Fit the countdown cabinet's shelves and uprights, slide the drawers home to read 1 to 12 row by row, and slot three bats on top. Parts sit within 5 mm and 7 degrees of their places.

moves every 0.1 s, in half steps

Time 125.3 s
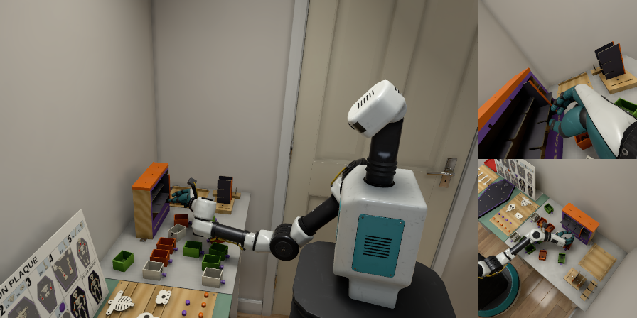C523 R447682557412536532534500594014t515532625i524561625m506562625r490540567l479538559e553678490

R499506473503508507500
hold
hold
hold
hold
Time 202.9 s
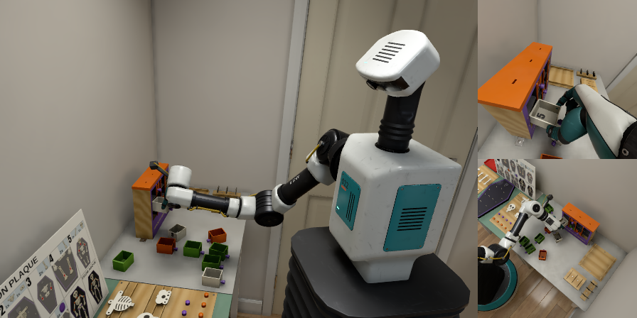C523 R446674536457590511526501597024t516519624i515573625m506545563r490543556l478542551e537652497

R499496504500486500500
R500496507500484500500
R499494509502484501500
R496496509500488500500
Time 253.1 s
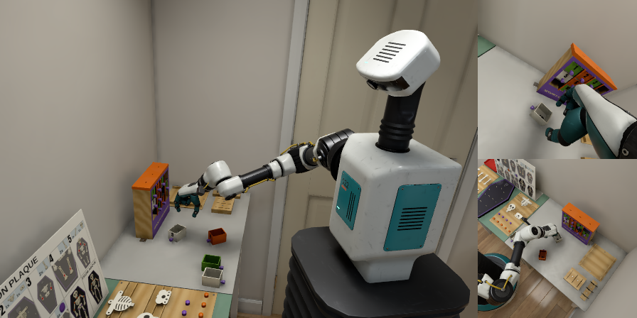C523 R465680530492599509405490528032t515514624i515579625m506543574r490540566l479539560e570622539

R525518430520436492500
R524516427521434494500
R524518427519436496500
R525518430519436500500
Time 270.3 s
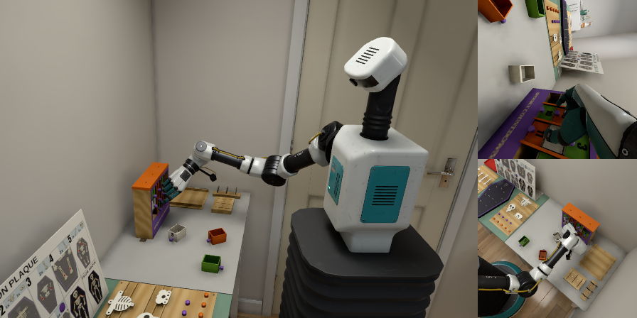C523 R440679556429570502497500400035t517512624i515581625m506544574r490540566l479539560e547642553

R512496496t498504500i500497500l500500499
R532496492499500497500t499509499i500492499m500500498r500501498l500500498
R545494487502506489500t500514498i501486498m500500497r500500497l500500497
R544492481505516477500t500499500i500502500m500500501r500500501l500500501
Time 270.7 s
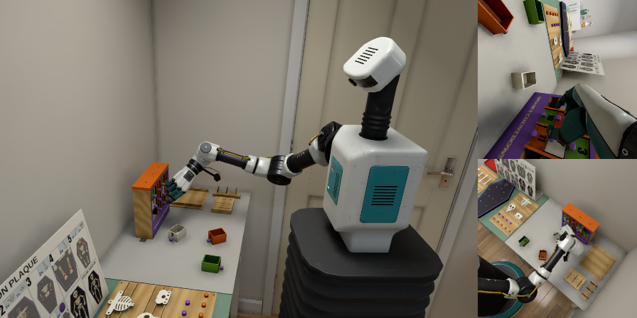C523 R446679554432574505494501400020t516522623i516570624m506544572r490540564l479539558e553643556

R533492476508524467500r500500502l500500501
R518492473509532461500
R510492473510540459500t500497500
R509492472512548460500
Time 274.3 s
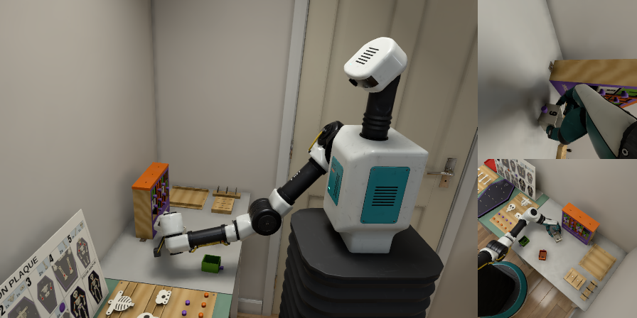C523 R451704532535571561413500550026t515518624i515576625m506544575r490540566l478539559e534656491

Rt500504499i500494499m500500499r500500499
Rt501511498i501488498m500500497r500500497l501500498
R501492498t501516497i501485497
R501472498m500500497r500500497l501500497
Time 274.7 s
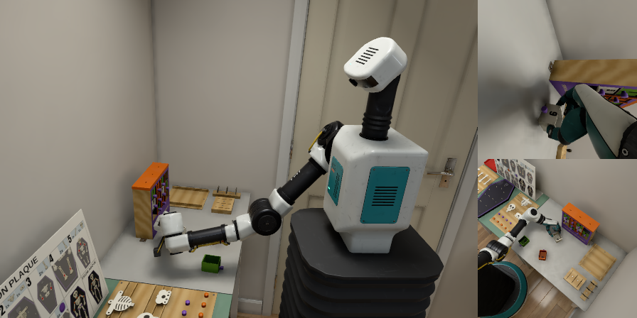C523 R451704532535571561413500550024t515520624i515574625m506544572r490540564l479539558e534656491

R501448498t501516497i502485497m500500497r500500497
R506426499495498497500m500500497l500500498
R509418501488494490500m500500497r500500497l500500498
R518434505476484482500m500500497r500500497l500500498
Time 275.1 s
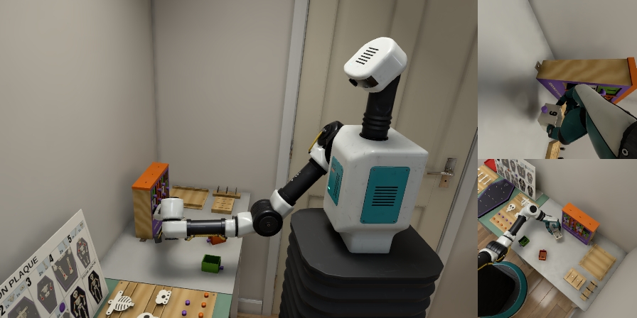C523 R452691532537573558412506547024t515520624i516574625m507544568r491540561l479540555e535657491

R523460508466472475500
R531482508463456473500m500500497r499501497l500501498
R531486508463446476500
R532490507469438482500m500500497l500501498
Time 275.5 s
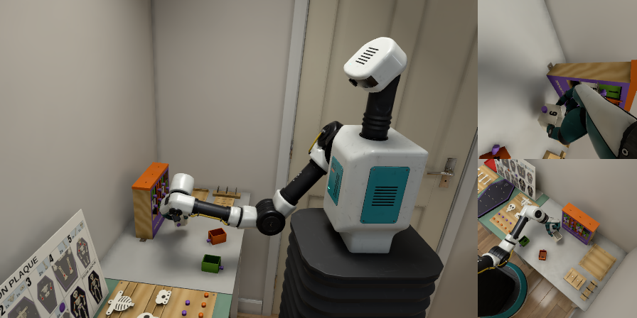C523 R457688534533580550406530515024t515520624i516574625m507544565r490541558l478540553e538660497

R530490505473436490500
R527492503478432493500m500501498r500501499l500501499
R524490504483430496500
R519492503487428501500
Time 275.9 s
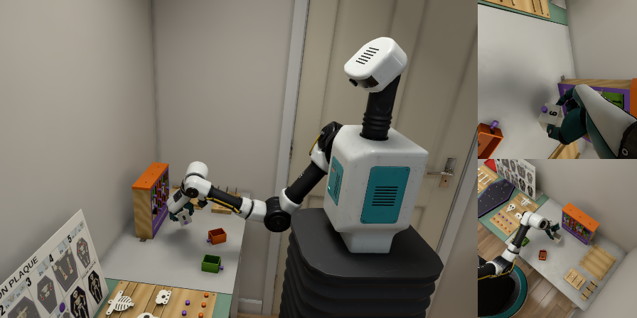C523 R461687535513585550412533467024t515520624i516574625m507545563r490542557l478541551e546664509

R514492504488428504500r500502499
R508492506489428505500
R503492507490428508500
R500494507490430512500
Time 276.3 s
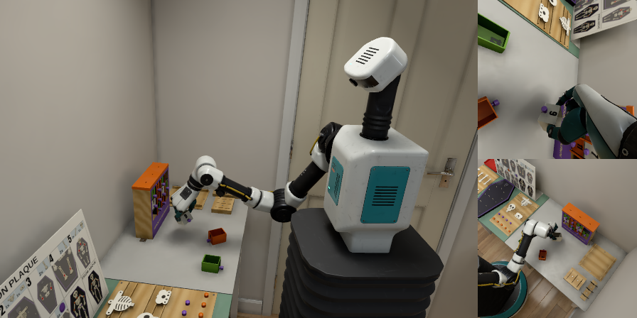C523 R461686536485588544438527427024t515520624i516574625m507545563r490543556l478542551e553664524

R497494508489432517500
R494494508489434524500
R493494510487436530500
R493494510487442534500
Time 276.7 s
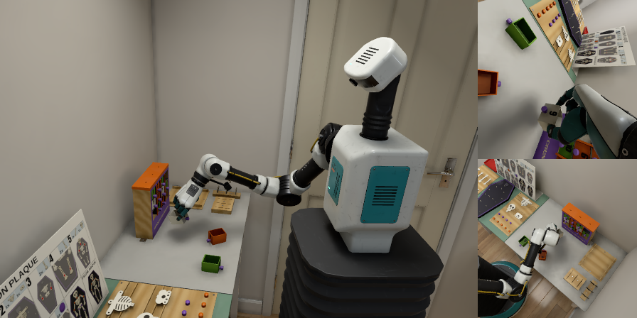C523 R459685537455586524473513405024t515520624i516574625m507545563r490543556l478542551e560658542

R490496512486448536500
R485498512486456539500
R477498513487466537500
R466498511491478528500
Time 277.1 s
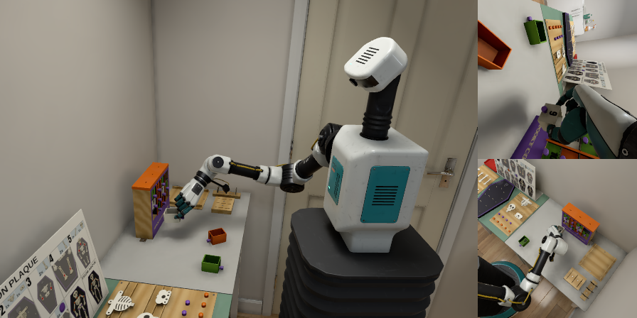C523 R455684538432573501499501400024t515520624i516574625m507545563r490543556l478542551e564650554

R458496508495490518500
R470498502497496508500
R488498499
hold
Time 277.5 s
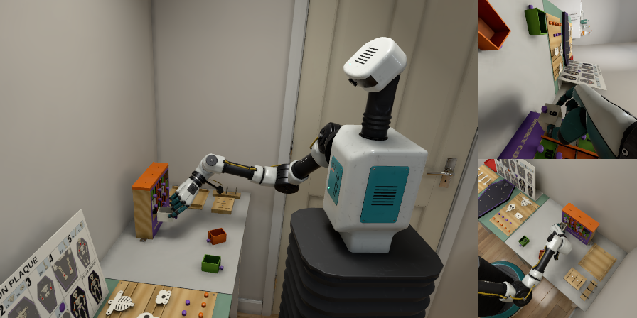C523 R449684538428569498503499400024t515520624i516574625m507545563r490543556l478542551e559650552

hold
hold
hold
R493498500t502515497i501485497
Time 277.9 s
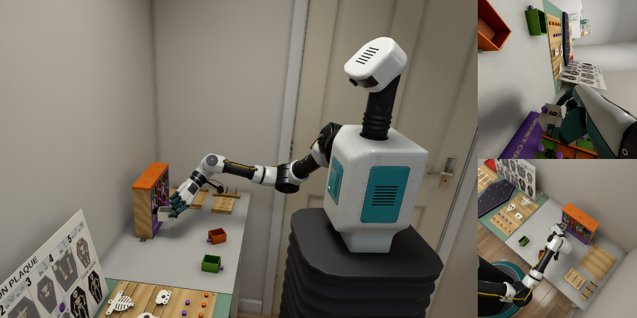C523 R449684539428569498502499400024t515520624i516574625m507545563r490543556l478542551e560650552

R487498501501498503500
R487498501
R490498501
R493498503
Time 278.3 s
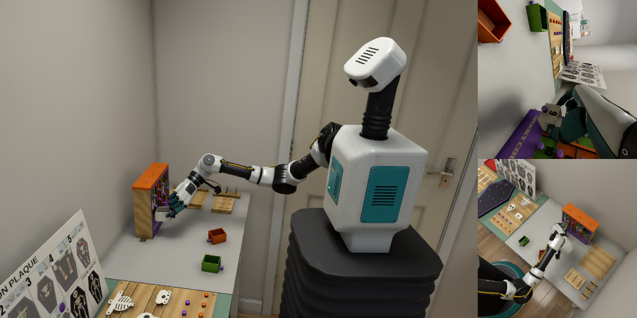C523 R447685539427569497503499400024t516520624i515574625m507545563r490543556l478542551e557650551

R495496504500502500500
R498496503500504500500
R498494499500508500500
R497496493500514500500
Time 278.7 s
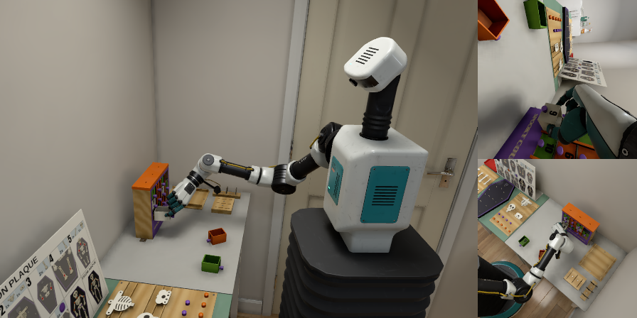C523 R446685540427569500500499400024t516520624i515574625m507545563r490543556l478542551e556650550

R495496489502516501500
R492496490502516501500
R489496491500514500500
R491498492
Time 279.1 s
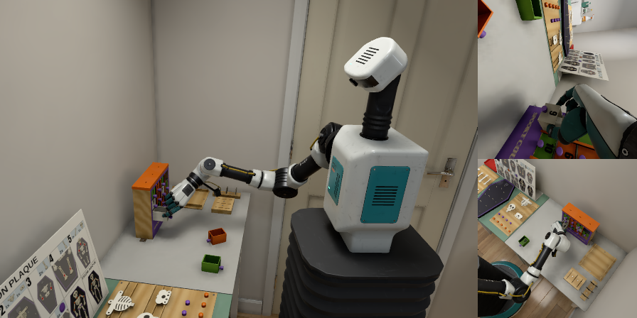C523 R444685539428569507490499401024t516520624i515574625m507545563r490543556l478542551e558653548

R491496496500504500500
R486496500
R480498501
R478498500
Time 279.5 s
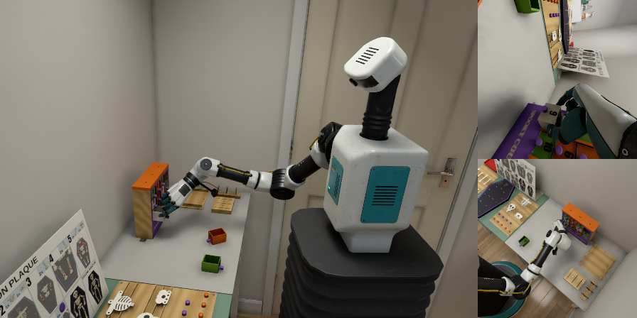C523 R441685539428569508489499401024t516520624i515574625m507545563r490543556l478542551e554653545

R481498500
R483496501
R484494499
hold
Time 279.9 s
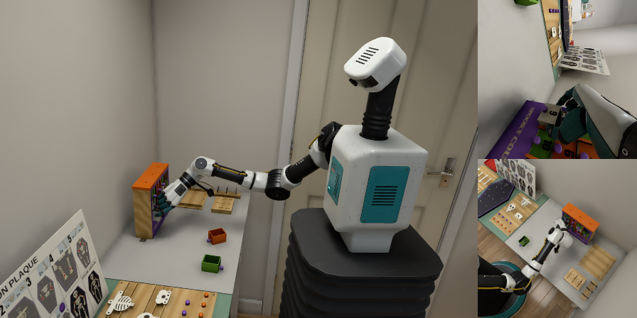C523 R437685539428569508489499401024t516520624i515574625m507545563r490543556l478542551e550652543

hold
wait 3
Rt500508499i501492499
Rt499500500i500499500
R501496498t500498500i500502500
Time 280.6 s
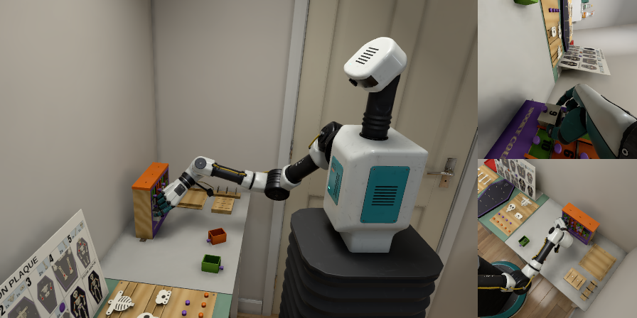C523 R437685539428569508489500401025t516519624i515574625m507545563r490543556l478542551e550652543

Rt500496500i500504500
Rt500496500i500504500
hold
Ri500502500m500499504r500498503l500499501
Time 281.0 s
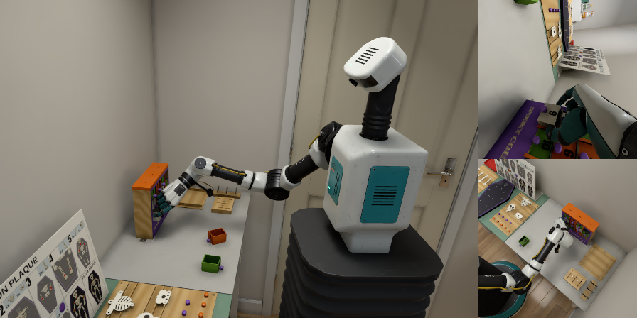C523 R437685539428569508489500401031t515515624i515579625m507545563r490543556l478542551e549652543

Rt500498500m500498507r500497504l501497503
R511500495i500501500m500499509r500498507l501498505
R527504492499498497500l501499503
R539510485501494496500m500501504r500499503l500500502
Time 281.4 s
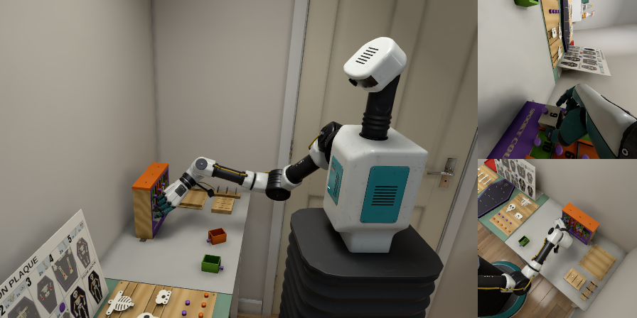C523 R439686539428569507489499401033t515514624i515580625m507543572r490541562l479539556e551653544

R544514474501492496500m500500502r500500502l500500502
R531516463499490497500m500500502r500500502
R511514457499490497500r500500502
R488508463r500500502l500500502
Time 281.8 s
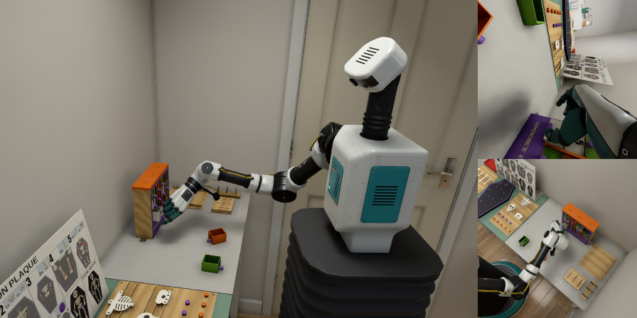C523 R445689533429571503495500400033t515513624i515580625m507543574r490540565l478539558e555655543

R473504480500496500500
R467500495
R466496501t499501500l501500501
R474496502
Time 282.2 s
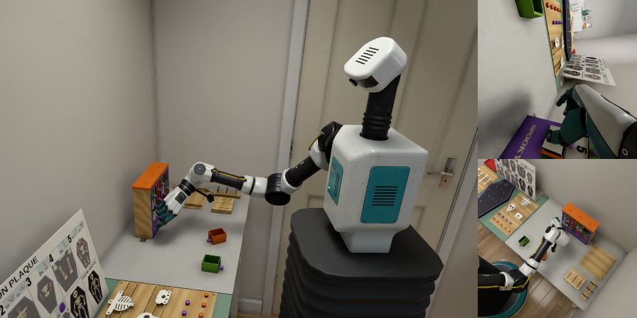C523 R439690531430571502497500400035t516511624i515580625m507543574r490540566l478539559e549655538

Rt499503500
hold
Rt495503500
hold
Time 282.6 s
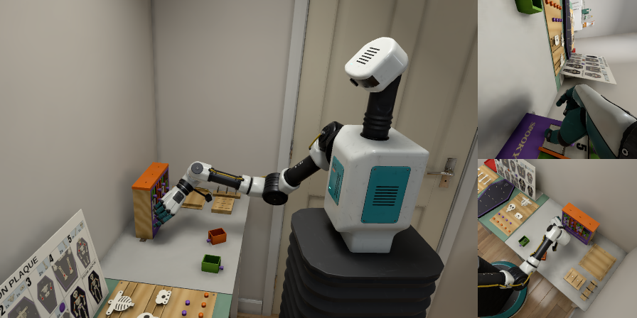C523 R437690531430571502497500400035t516512624i515580625m507543574r490540566l479539560e547654537

hold
R519496493t497504500
R540496486t498503500i500499500
R568498473501498498500t500507500i501494500m500500499r500500499l500500499
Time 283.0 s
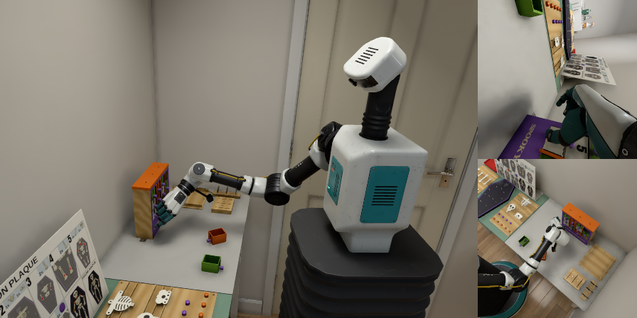C523 R440690530430571502497500400033t514514624i515580625m506543574r490540566l479539560e551656539

R583500461504496498500t501501500i500499500m499500500r499500500l499500500
R590504447504494498500i500501500r500500501l500500501
R590508440504494498500m500500501r500500501l500500501
R588508436
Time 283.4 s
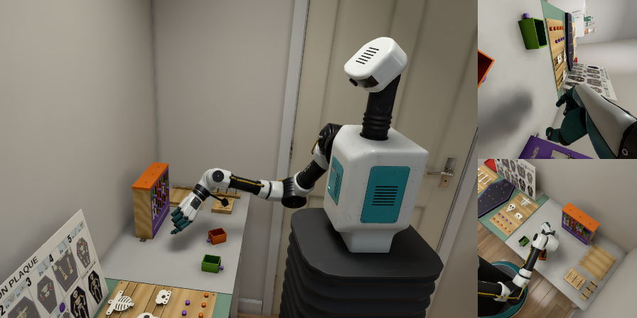C523 R457691521431572502500502400031t515515624i515579625m506543574r490540567l479539560e567660542

R586508435501500498500
R586508435
R586508435498504499500
R589508434497506501500
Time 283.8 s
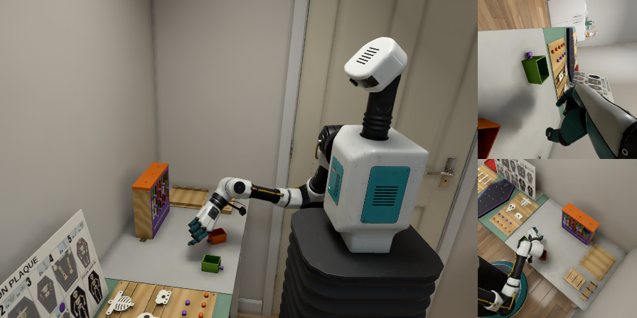C523 R474693509431572502499502400031t515515624i515579625m506543575r490540567l478539560e584665538

R589508434498510503500
R585510436498512503500
R577508441499512502500
R561506452497510501500
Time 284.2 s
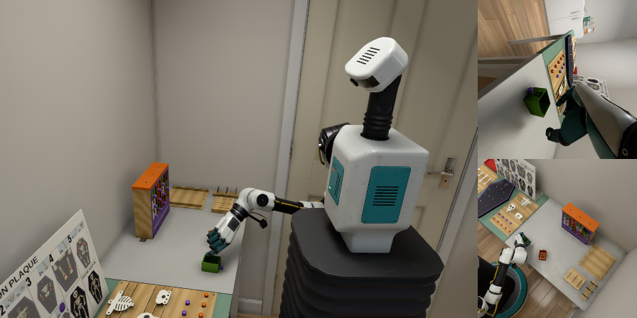C523 R491695498430571506492501400031t515515624i515579625m506543575r490540567l478539560e602669522

R542504465499508502500
R521502483
R507500493500502500500
hold
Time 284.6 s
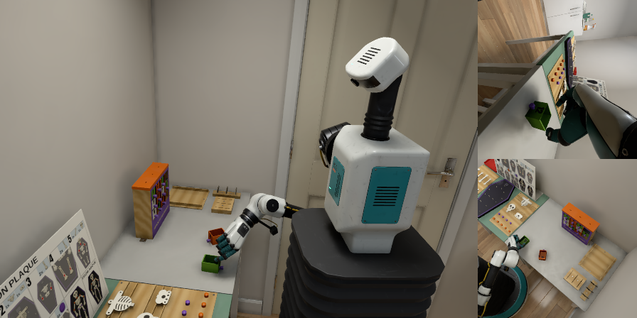C523 R497696493430571509488500401031t515515624i515579625m506543575r490540567l478539560e610669513

hold
hold
hold
R498498496
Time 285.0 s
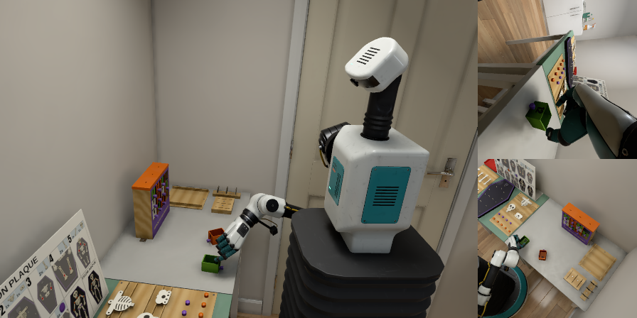C523 R497696493430571509488500401031t515515624i515579625m506543575r490540567l478539560e610669512

R495500497
hold
hold
hold
R501514496500502500500
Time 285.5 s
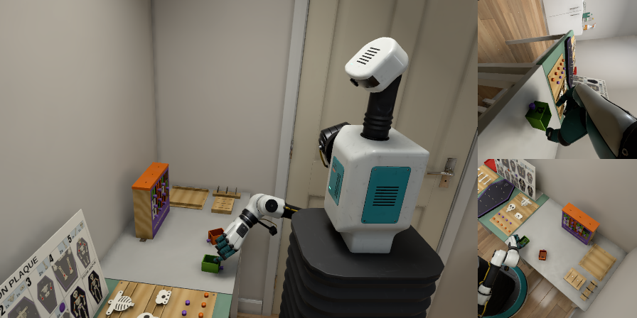C523 R497696493430571508488500401031t515515624i515579625m506543575r490540567l478539560e609670512

R499530494500504500500
R500542493500506500500
R499538494500506500500
R499524494
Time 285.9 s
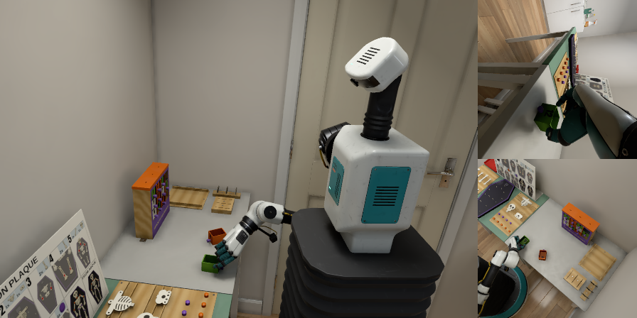C523 R497703493430571511484499401031t515515624i515579625m506543575r490540567l478539560e611670508

hold
hold
hold
Rt501505500i500495500
hold
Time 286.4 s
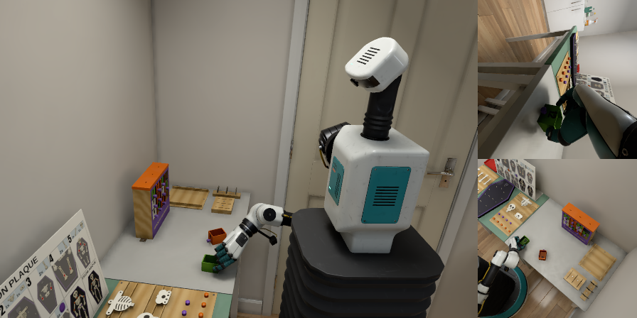C523 R497704492430571511484499401030t515515624i515579625m506543575r490540567l478539560e611670507

Rt500505500i500495500
Rt500501500i500499500
Rt500505499i500495499m500500499r500500499l500500499
Rt501511498i501489498m500500497r500500497l501500497
Rt501516497i502484497
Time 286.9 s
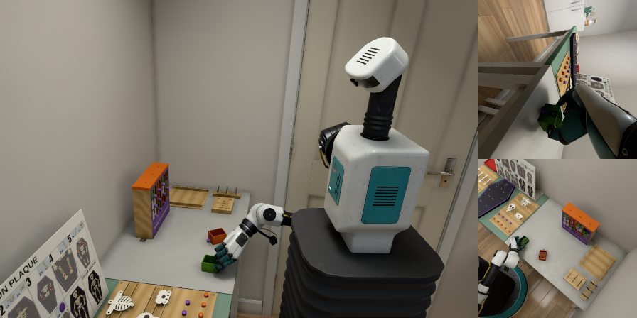C523 R497704492430571511484499401025t515519624i515575625m506543574r490540566l479539559e611670507

Rm500500497r500500497
R498486499t501516497i502484497m500500497r500500497l501500497
R500462500i501485497m500500497r500500497
R497438505501498498500m500500497r500500497
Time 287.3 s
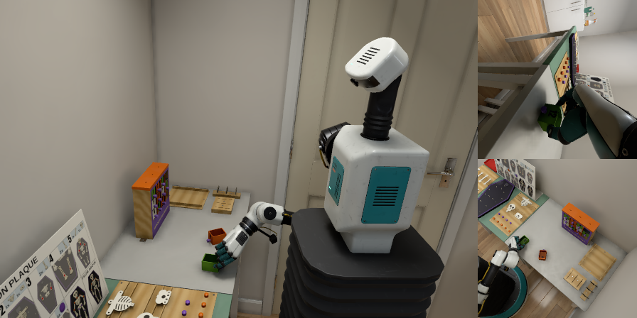C523 R497702493430571511484499401024t515520624i516573625m506543570r490540562l479539555e610670507

R491422513501494498500m500500497r500500497l500500498
R480430527502486497500
R473454544503480495500m500500497r500501497l500501498
R463478559506474492500
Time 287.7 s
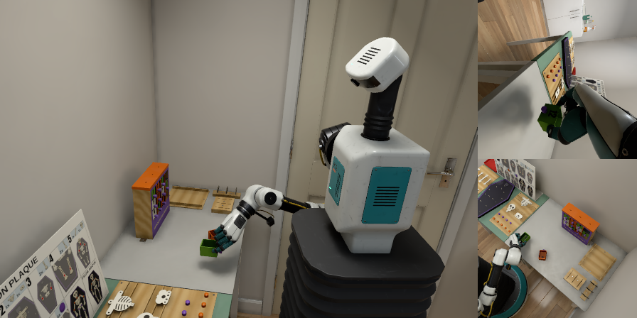C523 R494689497431572507492501400024t515520624i515573625m506544566r490540559l479539553e603668525

R458490571507472490500m500500497l500501498
R454492577507474490500
R448492590507476490500m500501498r499501499l500501499
R444492599505478489500
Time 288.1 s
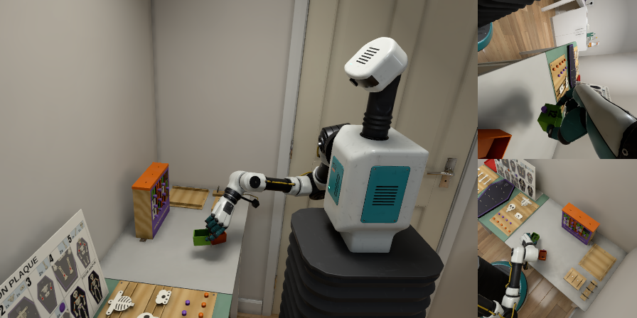C523 R485688513436577498510506401024t515520624i515573625m506544563r490541557l479540551e588653555

R439490606503484492500
R442490606501492496500r500501499l500501500
R447490606
R453492608500502500500
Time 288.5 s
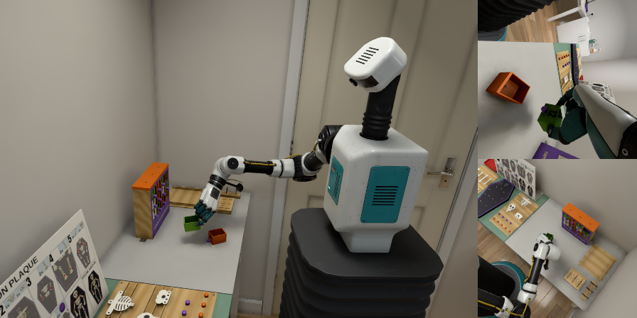C523 R474687533439579494517506402024t515520624i515573625m506545563r490542556l478542551e575643564

R456492610498506503500
R460492611496510507500
R465490614495512511500
R469492612494514513500
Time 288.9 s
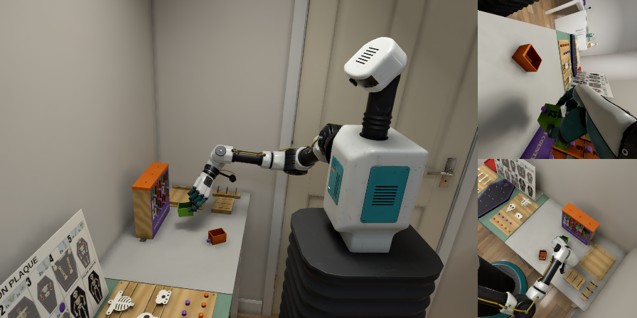C523 R465686556436576495512504401024t515520624i515573625m506545563r490542556l478542551e568637566

R467492605493514514500
R461492592495514516500
R456494562497510512500
R460496531
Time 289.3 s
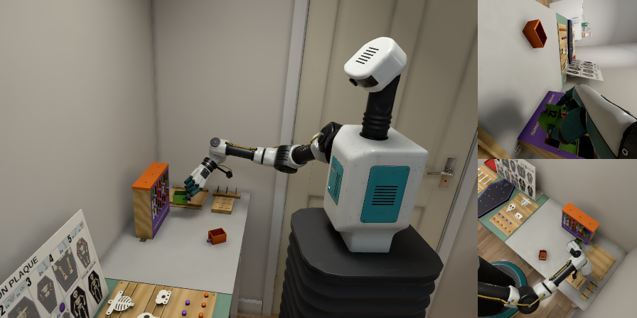C523 R457685575428570498503500400024t515520624i515573625m506545563r490542556l478542551e558635564

R474498507
hold
hold
R504494498500502500500
